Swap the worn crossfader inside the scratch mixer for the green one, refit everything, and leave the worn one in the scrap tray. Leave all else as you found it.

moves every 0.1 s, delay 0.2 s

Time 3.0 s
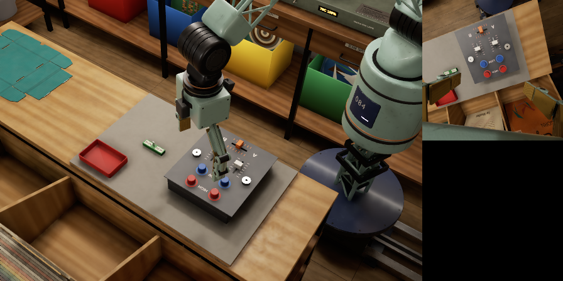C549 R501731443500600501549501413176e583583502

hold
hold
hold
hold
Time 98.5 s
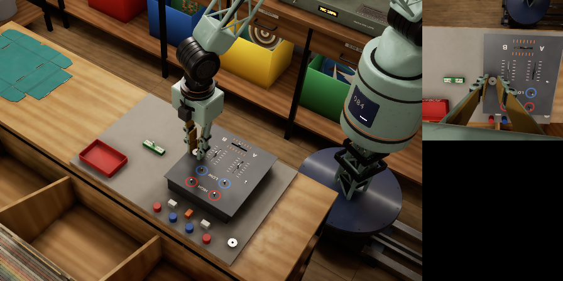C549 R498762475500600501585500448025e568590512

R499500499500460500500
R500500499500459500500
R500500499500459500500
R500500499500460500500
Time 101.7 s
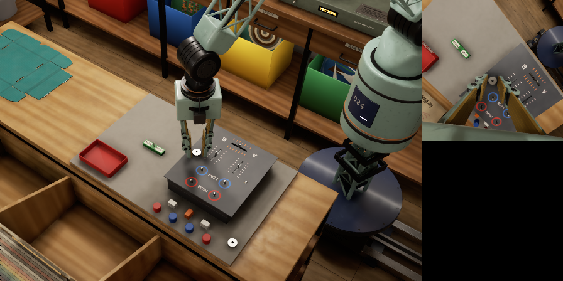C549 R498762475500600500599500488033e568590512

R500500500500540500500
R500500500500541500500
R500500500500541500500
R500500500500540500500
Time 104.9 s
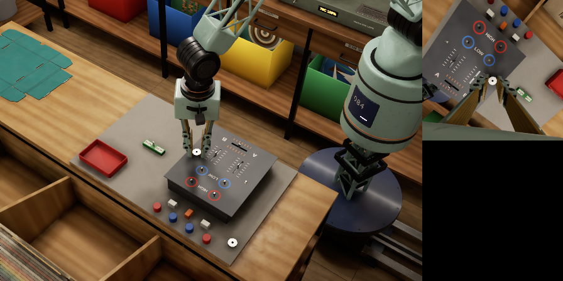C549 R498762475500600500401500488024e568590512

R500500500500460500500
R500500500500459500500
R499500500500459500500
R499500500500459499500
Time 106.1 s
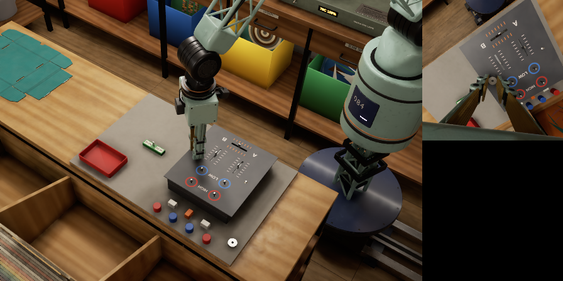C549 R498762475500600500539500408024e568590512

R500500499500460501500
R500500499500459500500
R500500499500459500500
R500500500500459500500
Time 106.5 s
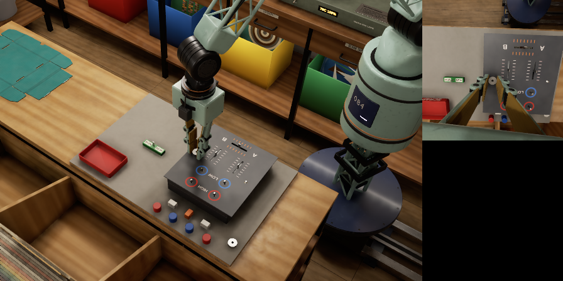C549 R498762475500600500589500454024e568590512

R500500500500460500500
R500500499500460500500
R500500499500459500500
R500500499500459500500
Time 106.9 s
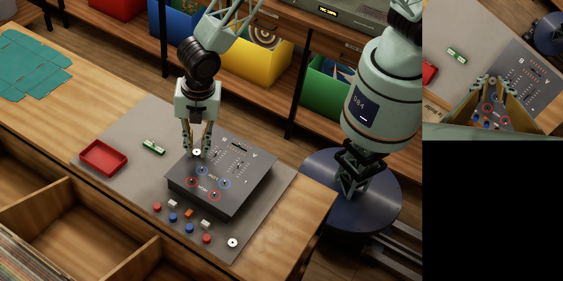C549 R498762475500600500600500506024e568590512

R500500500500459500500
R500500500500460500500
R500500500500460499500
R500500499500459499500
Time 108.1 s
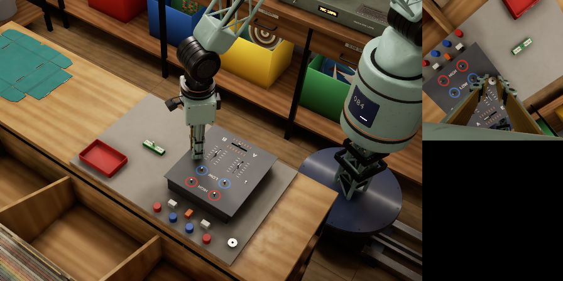C549 R498762475500600500474500597024e568590512

hold
R500500500500508500510
R500500500500524500509
R500500500500536500500
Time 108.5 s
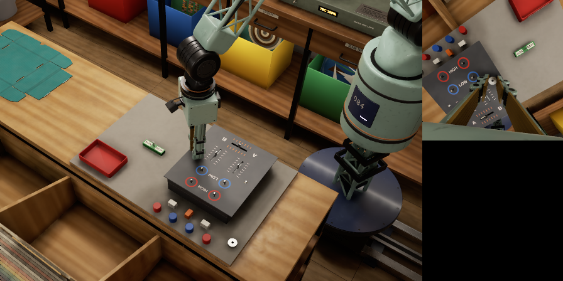C549 R498762475500600500478500598024e568590512

R500500500500541500500
R500500500500541500500
R500500500500541500500
R500500500500540500500
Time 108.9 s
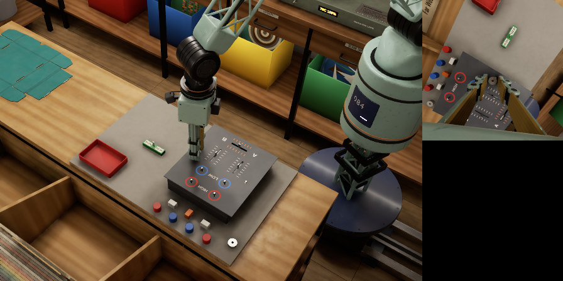C549 R498762475500600500542500591033e568590512

R500500500500540500500
R500500500500541500500
R500500500500541500500
R500500500500540500500
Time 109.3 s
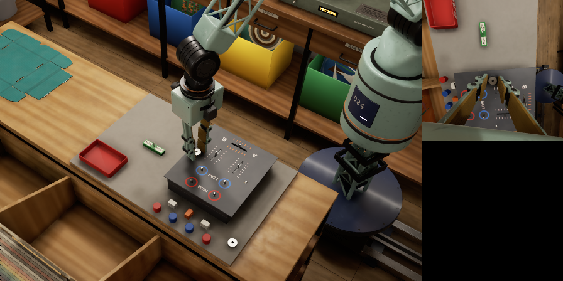C549 R498762475500600500587500549033e568590512

R500500500501540500500
R500500500501541500500
R500500499500541500500
R500500500500540500500
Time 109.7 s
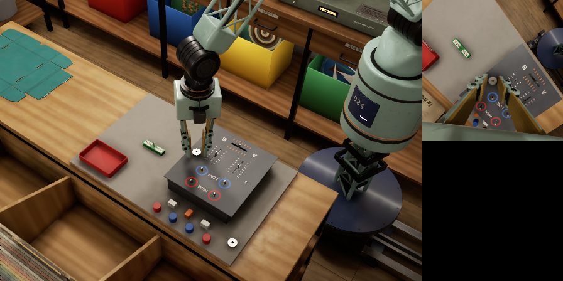C549 R498762475500600500600500498033e568590512

R500500500500540500500
R500500500500540500500
R501500500500541500500
R500500500500541500500
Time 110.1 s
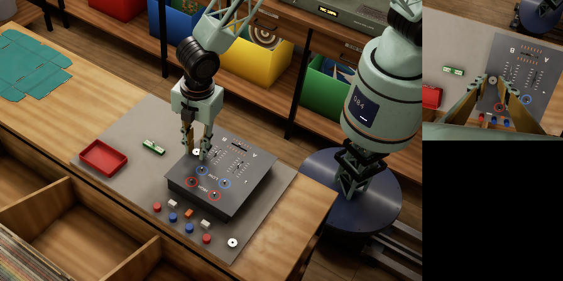C549 R498762475500600500580500441033e568590512

R500500500500541500500
R500500500500540500500
R500500500500540500500
R500500500500540500500
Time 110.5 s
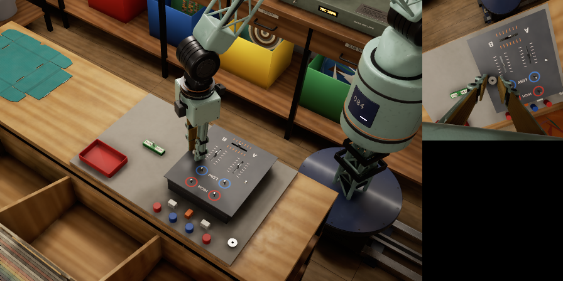C549 R498762475500600500524500403033e568590512

R500500500500541500500
R500500500501541500500
R500500500501540500500
R500500500500540500500
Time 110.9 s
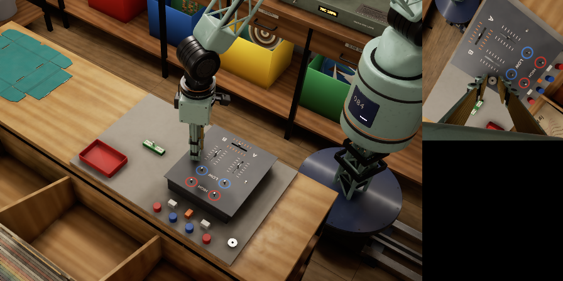C549 R498762475500600500463501407033e568590512

R500500500500541501500
R500500500500541500500
R500500500500540500500
R500500501500540500500
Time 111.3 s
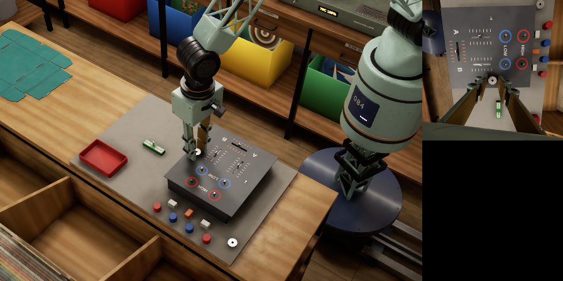C549 R498762474500600500416500446033e568590512

R500500500500541500500
R500500500500541500500
R500500500500540500500
R500500500500540500500
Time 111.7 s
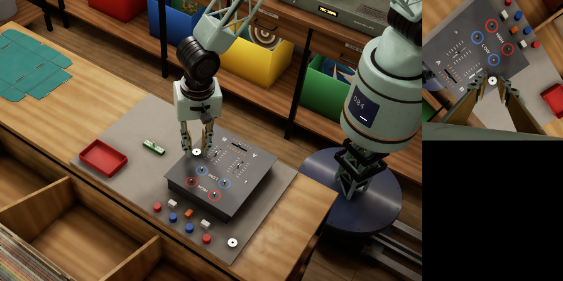C549 R498762475500600500400500497033e568590512

R500500500500540501500
R500500500500541500500
R500500499500540500467
R499500500500519500500
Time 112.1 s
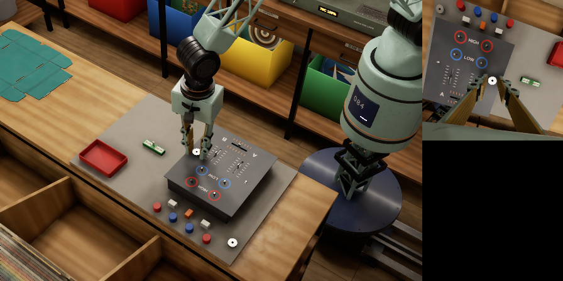C549 R498762475500600500417500555033e568590512

R501500500500486500500
R500499500500465500500
R500500500500459500500
R500500500500459500500
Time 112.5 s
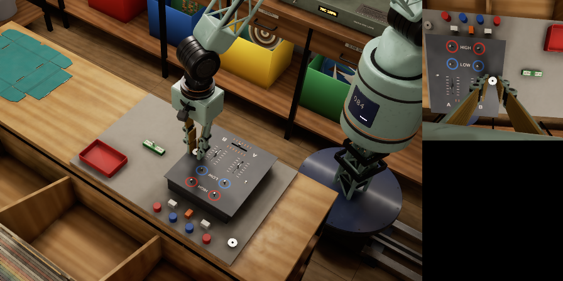C549 R498762475500600500409500542024e568590512

R500499500500459500500
R500499500500459500500
R500499500500459500500
R500499500500459500500
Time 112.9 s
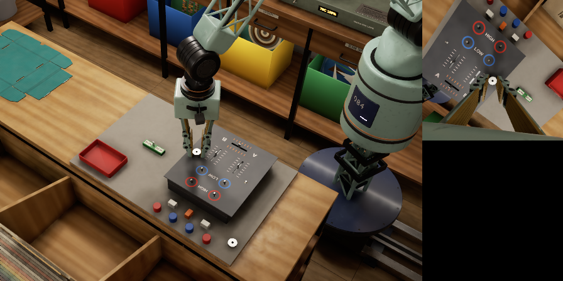C549 R498762475500600500401500489024e568590512

R500499500500460500500
R500499500500460500500
R500499500500459500500
R500499500500459500500
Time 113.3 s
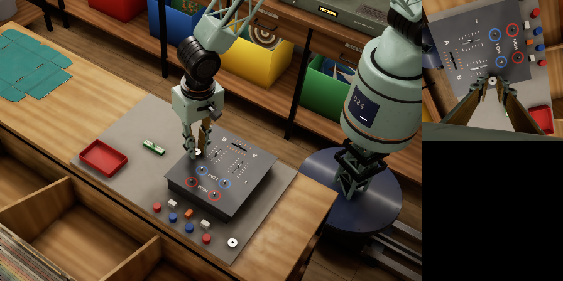C549 R498762475500600500431500428024e568590512

R499499500500460500500
R499499500500460500500
R499499500500459500500
R499499500500459500500
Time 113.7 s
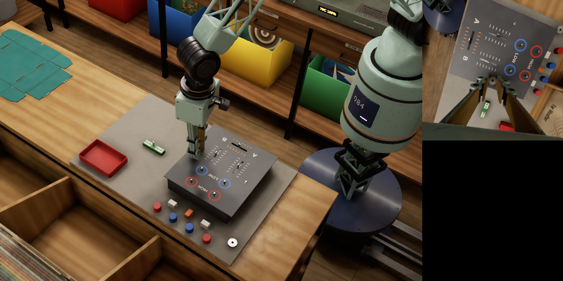C549 R498761475500600500485500401024e568590512

R499499500500460500500
R499498500500460500500
R499498499500459500500
R499498499500459500500
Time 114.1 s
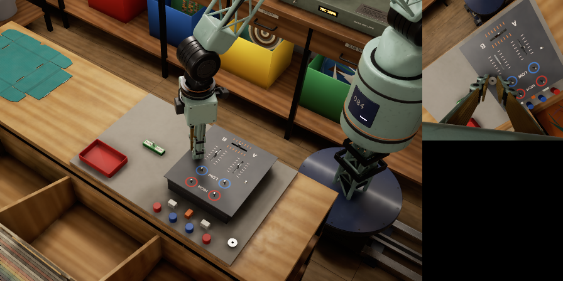C549 R498761475500600501545500411024e568590512

R499498499500459500500
R499498500499460500500
R499498500499460500500
R500498499500459500500
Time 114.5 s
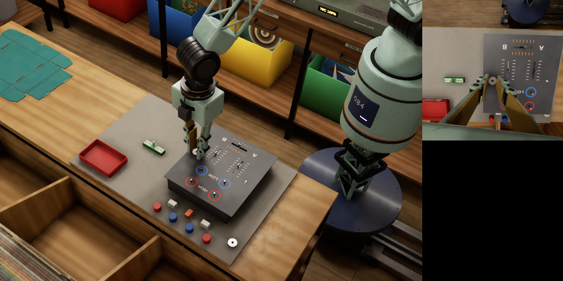C549 R498761475500600500588500453024e568590512

R500498499500459500500
R500498499500460500500
R500498500499460500500
R500498499500459500500
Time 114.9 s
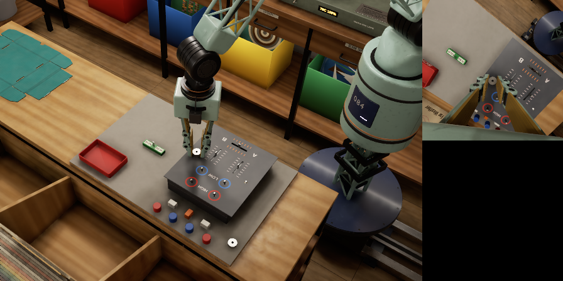C549 R498761475500600500600500505024e568589512

R500498499500459500500
R500498499500459500500
R500497500500459499500
R500497499500460499500
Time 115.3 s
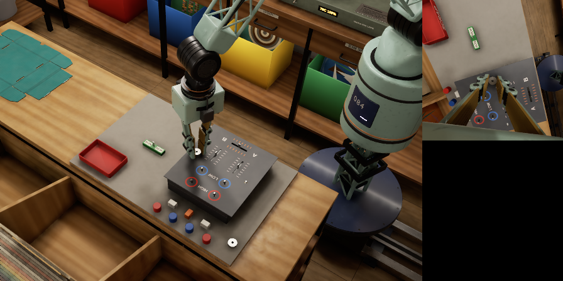C549 R498761475500600500578500562024e568589512

R500497499500460500500
R500497499500459500500
R500497500500459500500
R500497500500459500500
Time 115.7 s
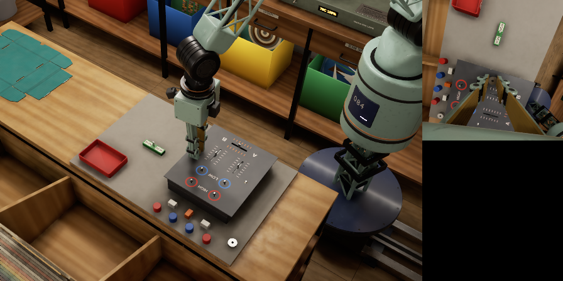C549 R498761475500600501528499596024e568590512

R500497500500461500500
R500497500500474500500
R500497500500489500500
hold
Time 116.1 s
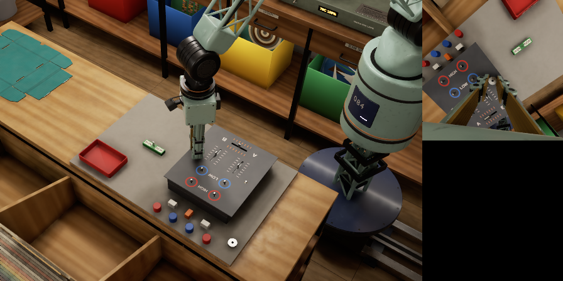C549 R498761475500600500476500597024e568589512

hold
R500500500
hold
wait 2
R500500500500503500510
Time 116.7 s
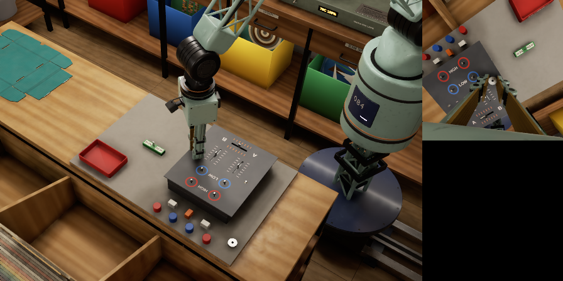C549 R498761475500600501474500596024e568590512

R500499500500517500509
R500498500500532500500
R501498500500539500500
R500499500500541500500
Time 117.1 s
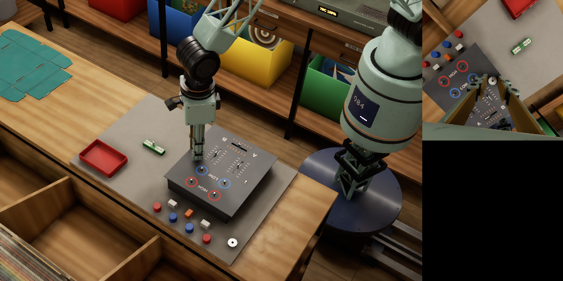C549 R498761475500600500498500600033e568589512

R500500500500541500500
R500501500500541500500
R501501500500541500500
R500500500500541500500
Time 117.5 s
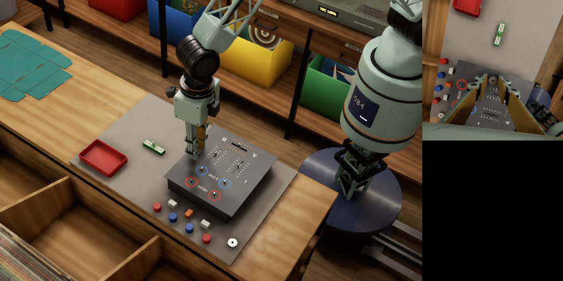C549 R498761475500600500563500578033e568589512

R500500500500541501500
R500500500500541500500
R500500500500541500500
R499500500500541500500
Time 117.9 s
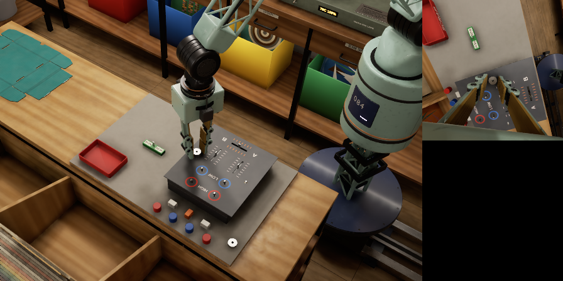C549 R498761475500600500594500534033e568589512

R500500500500541500500
R500500500500541500500
R500500500500541500500
R500500500500541500500
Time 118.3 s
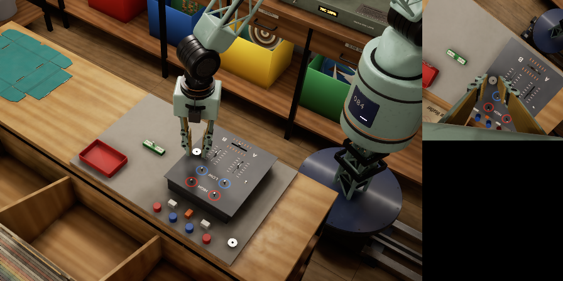C549 R498761475500600500596500473033e568589512

R500500500501541500500
R500500500501541500500
R500500499500541500500
R500500500500541500500
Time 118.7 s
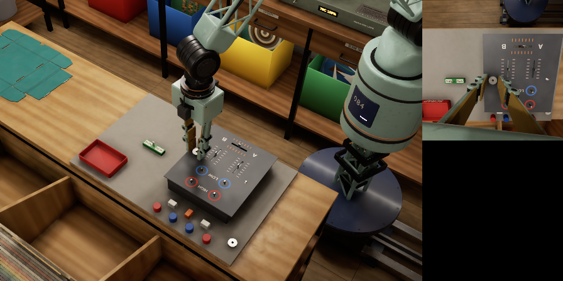C549 R498761475500600501556500417033e568589512

R500501500500541500500
R500501500500541500500
R501500501500541500500
R500500500500541500500
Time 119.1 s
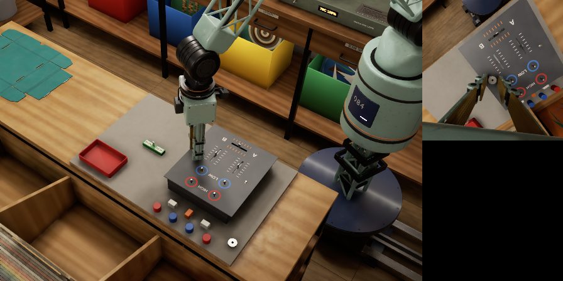C549 R498761475500600500497500400033e568590512

R500500500500541500500
R500500500500541500500
R500500500500541500500
R500500500500541501500
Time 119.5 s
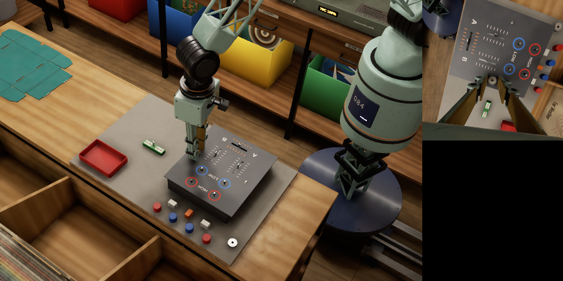C549 R498761475500600500445500416033e568590512

R500501500500541500500
R501500500500541500500
R499500500500541500500
R500500500500541500500
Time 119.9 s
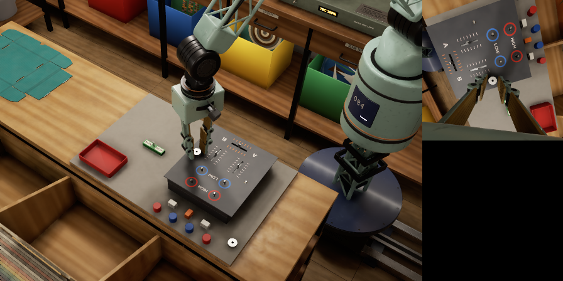C549 R498761475500600500404500472033e568589512

R500500500500541500500
R500501500500540500500
R500500500500537500467
R500500500500510500500
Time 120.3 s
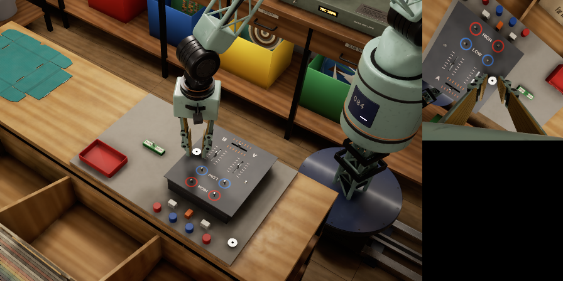C549 R498761475500600500405500532033e568590512

R500500500500478500500
R500500500500461500500
R500500500500458500500
R500500500500458500500
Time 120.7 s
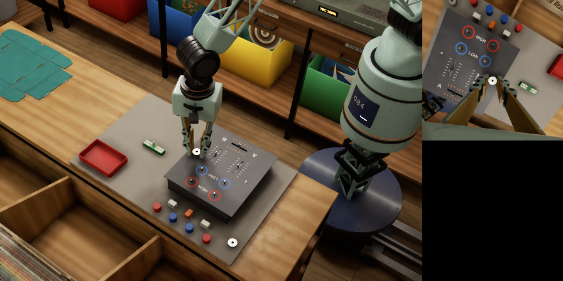C549 R498761475500600500400500501024e568590512

R500499500500458500500
R500499500500459500500
R500499500500459500500
R500499500500459500500
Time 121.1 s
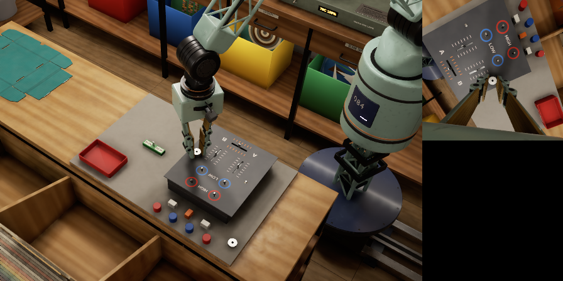C549 R498761475500600500418500442024e568589512

R500499500500459500500
R500499500500459500500
R500499500500459500500
R500499500500459500500
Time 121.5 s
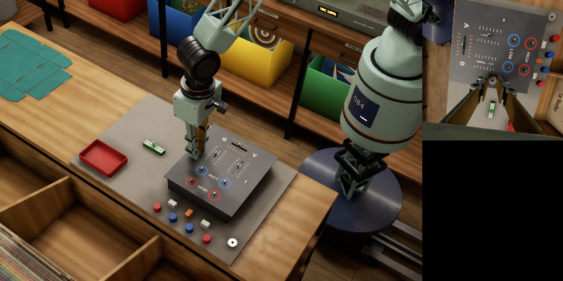C549 R498761475500600500467500405024e568589512

R500499500500459500500
R500499500500459500500
R500499500500459500500
R500499500500459500500
